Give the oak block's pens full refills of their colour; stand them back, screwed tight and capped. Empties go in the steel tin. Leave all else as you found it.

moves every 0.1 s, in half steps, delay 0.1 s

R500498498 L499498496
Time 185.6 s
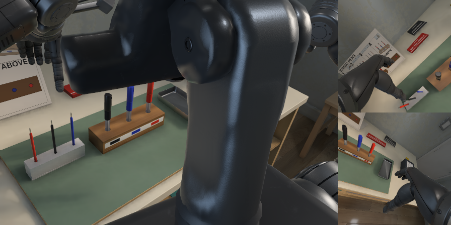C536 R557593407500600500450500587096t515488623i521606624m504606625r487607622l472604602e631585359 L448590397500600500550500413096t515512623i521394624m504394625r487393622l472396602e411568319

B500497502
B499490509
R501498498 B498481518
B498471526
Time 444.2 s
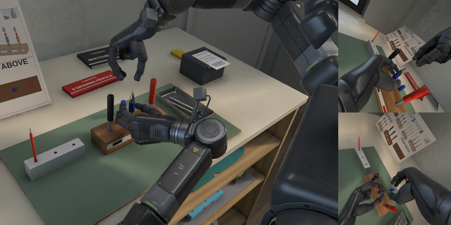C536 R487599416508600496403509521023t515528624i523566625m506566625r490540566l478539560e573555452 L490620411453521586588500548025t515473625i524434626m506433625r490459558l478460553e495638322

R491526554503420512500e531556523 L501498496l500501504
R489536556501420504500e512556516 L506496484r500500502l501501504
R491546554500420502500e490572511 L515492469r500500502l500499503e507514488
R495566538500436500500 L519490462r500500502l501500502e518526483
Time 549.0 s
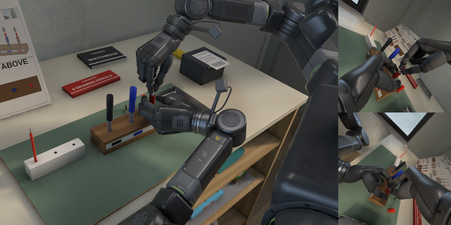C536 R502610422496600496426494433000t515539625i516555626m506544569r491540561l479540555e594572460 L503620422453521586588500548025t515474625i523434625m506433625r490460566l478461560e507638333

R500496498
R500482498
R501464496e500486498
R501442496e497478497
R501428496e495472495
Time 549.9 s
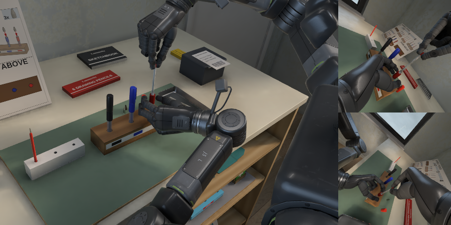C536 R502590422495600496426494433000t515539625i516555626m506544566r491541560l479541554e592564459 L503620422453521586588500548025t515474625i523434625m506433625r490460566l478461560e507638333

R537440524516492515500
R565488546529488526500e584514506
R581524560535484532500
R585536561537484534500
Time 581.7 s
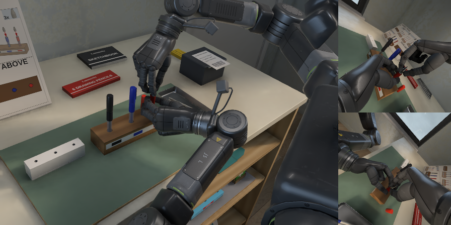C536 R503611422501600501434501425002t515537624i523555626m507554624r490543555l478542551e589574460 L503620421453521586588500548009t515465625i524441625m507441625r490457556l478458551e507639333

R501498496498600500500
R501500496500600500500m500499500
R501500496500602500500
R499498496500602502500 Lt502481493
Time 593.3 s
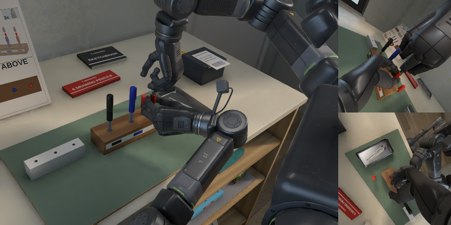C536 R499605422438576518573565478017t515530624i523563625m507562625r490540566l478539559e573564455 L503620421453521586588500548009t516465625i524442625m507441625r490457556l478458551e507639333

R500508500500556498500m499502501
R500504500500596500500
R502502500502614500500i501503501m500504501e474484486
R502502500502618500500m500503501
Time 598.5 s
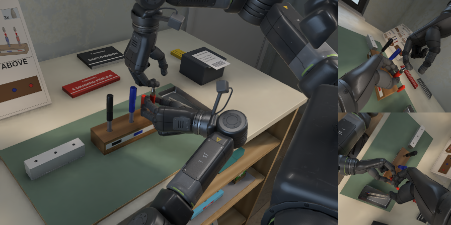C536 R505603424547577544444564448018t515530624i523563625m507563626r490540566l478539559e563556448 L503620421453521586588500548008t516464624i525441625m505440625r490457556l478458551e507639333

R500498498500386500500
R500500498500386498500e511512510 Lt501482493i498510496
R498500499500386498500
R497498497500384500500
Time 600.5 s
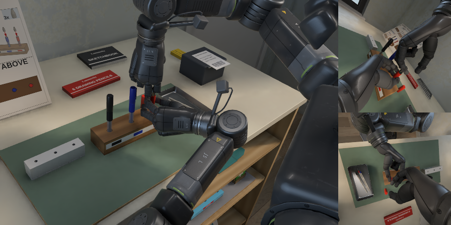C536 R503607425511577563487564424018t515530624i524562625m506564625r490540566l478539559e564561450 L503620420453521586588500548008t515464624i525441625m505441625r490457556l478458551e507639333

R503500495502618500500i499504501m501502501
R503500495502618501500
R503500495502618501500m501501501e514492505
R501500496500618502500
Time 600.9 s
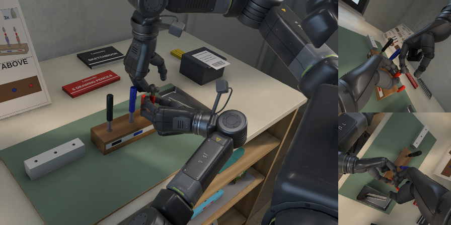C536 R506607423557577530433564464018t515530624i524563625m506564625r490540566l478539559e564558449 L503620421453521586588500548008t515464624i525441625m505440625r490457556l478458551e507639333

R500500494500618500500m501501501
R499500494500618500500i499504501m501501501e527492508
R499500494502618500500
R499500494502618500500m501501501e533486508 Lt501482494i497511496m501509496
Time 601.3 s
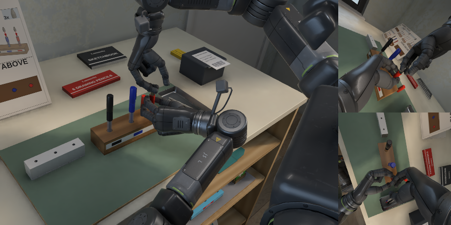C536 R506607421563577486425564516018t515530624i524563625m506563626r490540566l478539559e568557451 L503620421453521586588500548009t516464624i525441625m505440625r490457556l478458551e507639333

R499500496500618500500i500505501
R497500497500616500500
R497500497500618500500m501501500e534486506
R495500497502618500500
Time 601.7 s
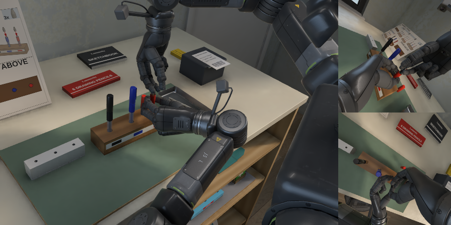C536 R505607419533577445460564565018t515530624i523563626m506563626r490540566l478539559e575555453 L503620421453521586588500548009t515465625i524441625m507441625r490457556l478458551e507638333

R495500497502618500500
R496500499500618500500m501502500e522482499
R498500499500620500500
R498500499500610500500
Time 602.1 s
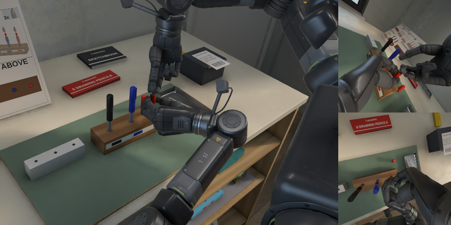C536 R502607418483577438519564574018t515530624i523563626m506563625r490540566l478539559e580552453 L503620421453521586588500548009t515465625i524441625m507441625r490457556l478458551e507639333

R498500500500574500500
Re501490496
R500500500
Ri500505500 Lt503480493i498509497m499508497
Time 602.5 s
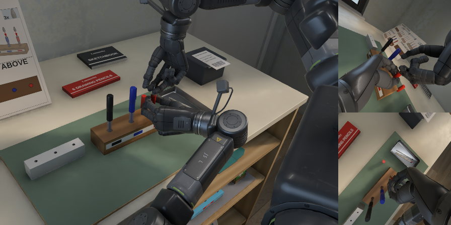C536 R501607419455577455554564555018t515530624i524563626m506563625r490540566l478539559e581548452 L503620421453521586588500548009t515465625i524442625m507441625r490457556l478458551e507639333

hold
R500494498
R500482498
R500476498500502500500i500504501
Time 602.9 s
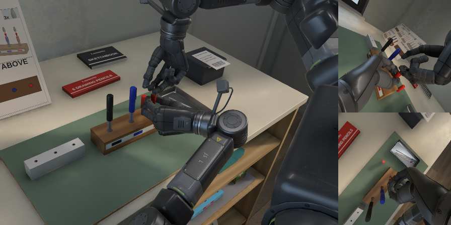C536 R501607419455577455554564555019t515530624i524564625m506564625r490540566l478539559e581548452 L504620421453521586588500548009t515465625i523442625m506441625r490457556l478458551e507639333

R500474498i500502501m501499500
R501482498500478500500i500499501
R503490497500434500500i500497500m500499500
R504498499500400500500i500496499e489520507
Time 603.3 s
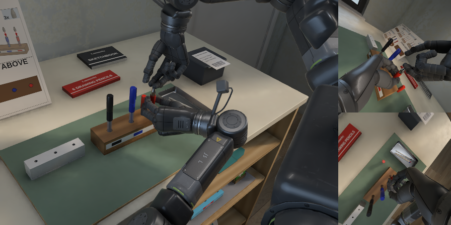C536 R501603419457577452551564557021t515530624i524568626m507564626r490540566l478539559e582547451 L503620421453521586588500548009t515465625i523442625m506441625r490457556l478458551e507639333

R502500500500388500500m499499499
R503498497500386500500
R503498495500386500500i500499500e473516499
R503498497500384500500
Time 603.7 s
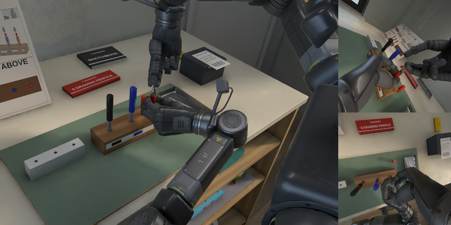C536 R503603418500576435500565576018t515530624i524564625m507563625r490540566l478539559e578552452 L503620421453521586588500548009t515465625i523442625m506441625r490457556l478458551e507638333

R504498499502386500500
R504498501500386500500
R504498499500386500500e469508491
R502500500500386500500
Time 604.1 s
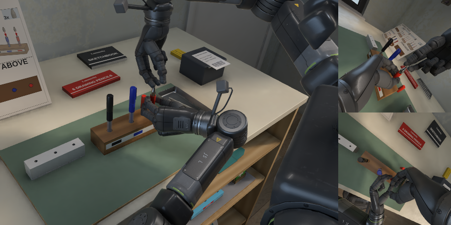C536 R505603419547576456445565553018t515530624i524563625m506563625r490540566l478539559e572555451 L503620421453521586588500548009t516465625i523442625m506441625r490457556l478458551e507639333

R500498500500386500500
R500500500500386500500e475510492
R500498500500384500500
R500498500500384500500
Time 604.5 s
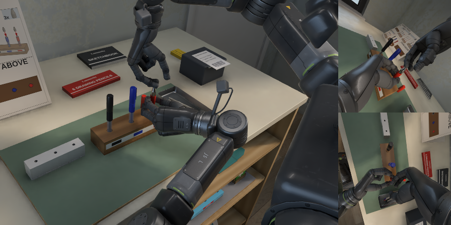C536 R506603422564576510425565489018t515530624i524563625m506563625r490540566l478539559e564557449 L503620421453521586588500548009t516465625i523442625m506441625r490457556l478458551e507639333

R500498500500386500500e489506497
R498500500500386500500
R498498499500386500500
R498498499500386498500e503510505
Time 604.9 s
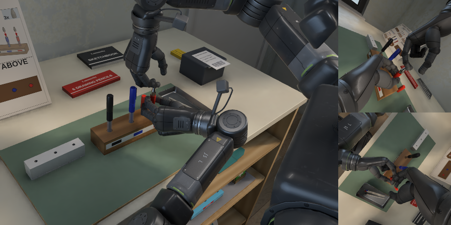C536 R505603424542576549450565443018t515530624i524563625m506563625r490540566l478539559e563558449 L503620421453521586588500548009t516465625i523442625m506441625r490457556l478458551e507638333

R498498499500386498500
R498498499500386498500
R497498497498384500500e520514514
R499498496500386500500
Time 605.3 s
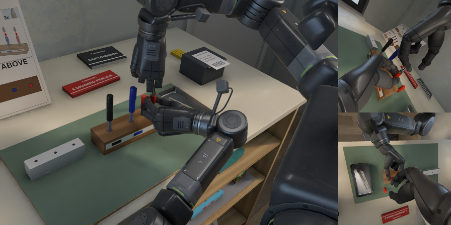C536 R502603425494576564507565424018t515530624i524563625m506563625r490540566l478539559e564560450 L503620421453521586588500548009t516465625i523442625m506441625r490457556l478458551e507639333

R499498494500386500500
R499504494500386498500 Lt501481493
R499510496500384498500e524522515
R499516496500406500500e524518513
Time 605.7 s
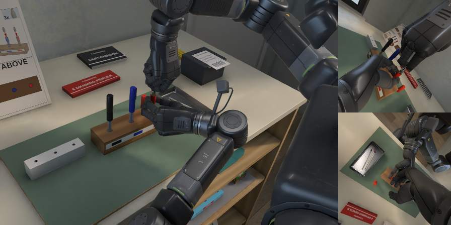C536 R500603423450576540560564452018t515530624i524563625m506563625r490540566l478539559e569564453 L503620421453521586588500548009t516465625i523442625m506441625r490457556l478458551e507639333

R499518496500450500500
R499516496502506500500m500501501
R500510498502558500500
R500504500500590500500
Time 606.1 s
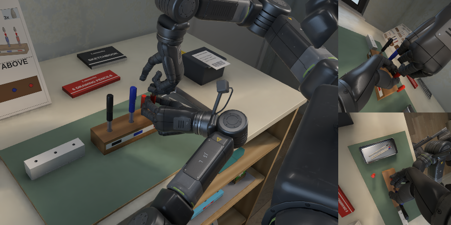C536 R499607422438576518573564478016t515530624i524562625m506561624r490540566l478539559e572567455 L503620421453521586588500548009t515465625i523441625m506441625r490457556l478458551e507639333

R500502502500604500500i500503501m501503502e476486487
R502506501500606500500m501503502
R502510501500608500500i500504501m501504502
R504514501500612500500e479494489
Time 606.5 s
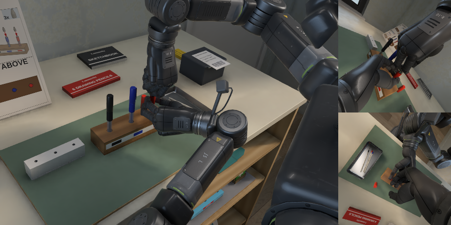C536 R500607424462577552545564438016t515530624i524561625m506561625r490540566l478539559e567565453 L503620421453521586588500548009t515465625i523441625m506441625r490457556l478458551e507638333

R504518501502612500500i500506501m501505502e483490490
R504518501502614500500m501506502
R504514501502618500500i500509502
R504512501502622500500i500512502m502508503e495498497
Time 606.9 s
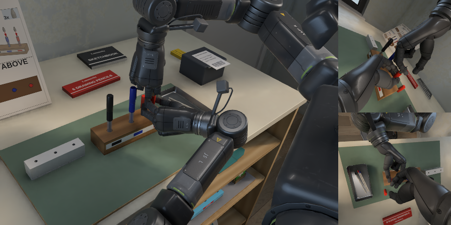C536 R503609424509577563489564424013t515530624i524557624m506560624r490540566l478539559e563563450 L503620420453521586588500548009t515465625i523441625m506441625r490457556l478458551e507639333

R504510499502622500500i500514503m502507502e500494498
R505510497502622500500i500516503m502506502e507496502
R505508495502624500500i500518504e512498505
R503508495502600500500i500519504e512498505
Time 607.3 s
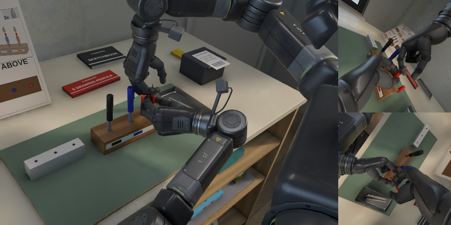C536 R505609424553577535436564457016t515530624i523556623m506566626r490540566l478539559e563562450 L503620421453521586588500548009t515464624i524440626m506440626r490457556l478458551e507638333

R501508496501554498500i500521505m502501501e507498502
Ri500522505m502500501
Ri501523504m502498500
Ri501523503
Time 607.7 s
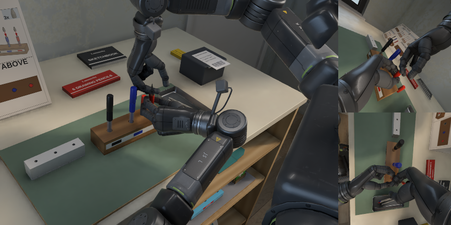C536 R506609422563577509424564489018t515530624i523558624m506568627r490540566l478539559e565561451 L503620421453521586588500548009t515464624i524440626m506440626r490457556l478458551e507638333

Ri501524503m503496499 Lt501483494i498512496m499510496
R500510498500514498500i501526504m503496499
R501508498500540498500i501527504m503495499
R501504496500560498500i501528503m503495498
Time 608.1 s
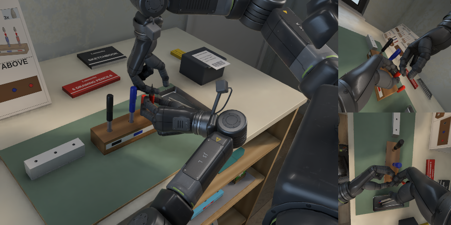C536 R506609422563577508423564491017t515530624i523558624m506567627r490540566l478539559e565561451 L503620421453521586588500548009t515464624i524440626m506440626r490457556l478458551e507638333

R499500496500568498500i501528502m502494498
R499494496501566498500i501528502m502493497e513490503
R499488496501564498500
R497484497502562500500m501495499
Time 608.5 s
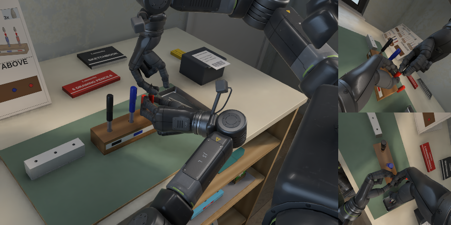C536 R506608420561577481427564523019t515530624i524564626m507564625r490540566l478539559e568560452 L503620421453521586588500548009t516463624i524439626m506440626r490457556l478458551e507638333

R495480497500562500500
R496478499500554500500i499516501
R496478501502542500500i499510500m501499499e514482499
R498484500502528500500i498504500m501501500
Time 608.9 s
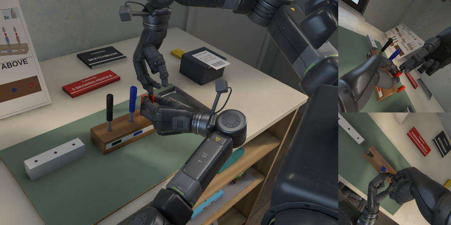C536 R506604419549576458441565549024t515530624i525577627m507560625r490540566l478539559e571558452 L503620421453521586588500548009t515464624i524440626m506440626r490457556l478458551e507639333

R499490496i499495500m499503501
Ri499484499m499503501
Ri499483498
Ri500485498m499501501
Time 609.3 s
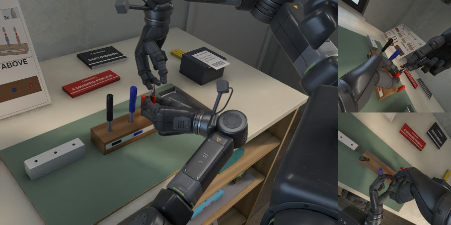C536 R505602419544577453448564556025t515530624i524578628m507562625r490540566l478539559e572556452 L503620421453521586588500548009t515464624i523441626m506440626r490457556l478458551e507639333

R501498498t500498500i500494498m499503500 Lt501486495i499508497m500508496
R500486498503496505500i501500499 Lt500495499i500503499m500503499
R498472500507490511500i500502500 Lt500501500i500499500m500499500
R493472504515474527500 Li500498500m500498500
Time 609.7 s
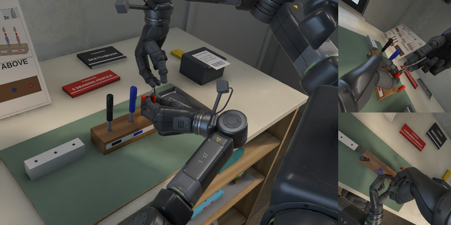C536 R505602419543577454447563556021t515529624i524564625m506565625r490540566l478539559e572555452 L503620421453521586588500548009t515465625i524441625m506441625r490457556l478458551e507639333

R489482507525458543500 Lt500501499i499498500m500498500
R488488509533448556500 Lt500501500i500498500m500497500
R488492511534444560500 Lt500505500i500495500m500495500r500501501l500500501
R488496519528436555500e576528524 Lt500507500i500494500m500494500r500502504l500501504
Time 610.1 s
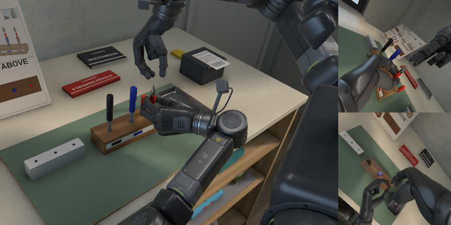C536 R502598422525595481416531544023t515528624i523566625m506566625r490540566l478539559e583557455 L503620421453521586588500548015t515468625i523438626m506437626r490457556l478458551e507639333

R488504528524430548500 Lt500505500m500496500l501503504
R488514542514424532500 Li500498500r500502506l501501504
R491524554504420516500 Lr500500504
R490534560499418504500 L505496486r500500504l500500502
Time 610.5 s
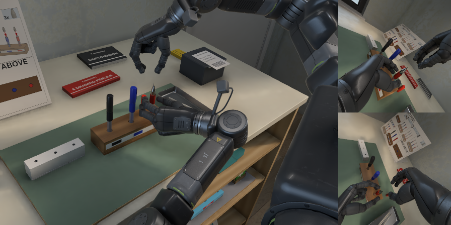C536 R499600428502600500400502505023t515528624i523566625m506566625r490540566l478539559e593563459 L503620421453521586588500548025t515473625i523433626m506433626r490459560l478461555e507639333

R490544560498418500500e485558508 L512492472r500500502l500500502
R493562545500430500500 L518490465r500500502
R498578523500448502500 L519490462r500500502l500500502
R501576506500468502500 L515492471
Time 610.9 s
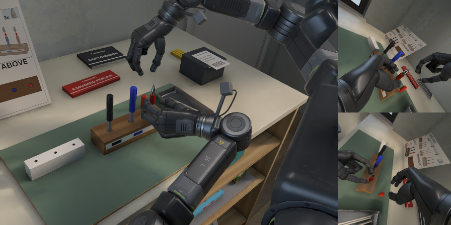C536 R497609440501600500412500452023t515528624i523566625m506566625r490540566l478539559e592574460 L505619417453521586588500548025t515473625i524433626m506433626r490459564l478460557e507639331

R502556500500482500500 L509494485r500501501
R501532498502492500500 Ll501500501
R500514498
hold
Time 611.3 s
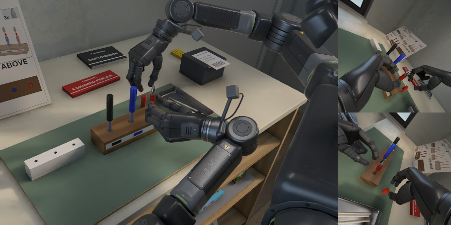C536 R497621442500600500421500439023t515528624i523566625m506566625r490540566l478539559e591580461 L507618413453521586588500548025t515473625i524433626m506433626r490460566l478460559e507640330

Ll500501501
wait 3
R503512497
R505528495498500500500
R505540495
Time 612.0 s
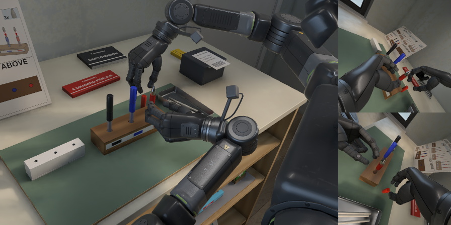C536 R497623442500600501421500439023t515528624i523566625m506566625r490540566l478539559e591581461 L507618413453521586588500548025t515473625i524433626m506433626r490460566l479461560e507640330

R503540497
R501536498
R501528498
R501516498
